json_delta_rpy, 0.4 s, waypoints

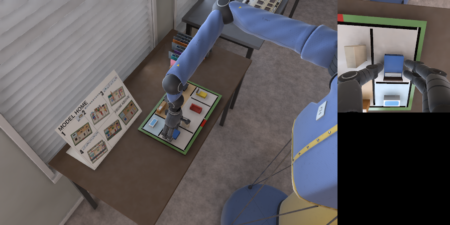R 688 -128 44, 2 4 -100, 28 96 4, 53, tips 0 -39 176, 15 37 178, -15 37 178. Base. Camera 526 592 1285, 14 -55 -82, -97 -26 1

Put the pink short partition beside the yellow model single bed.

{"arm": {"position": {"x": 0.0, "y": 0.4, "z": 4.9}, "grip": 0.36, "thumb": {"thumb_x": 0.0, "thumb_y": -1.6, "thumb_z": 0.0}, "index": {"index_x": 0.0, "index_y": 2.1, "index_z": 0.0}, "middle": {"middle_x": 0.0, "middle_y": 1.2, "middle_z": 0.0}}}
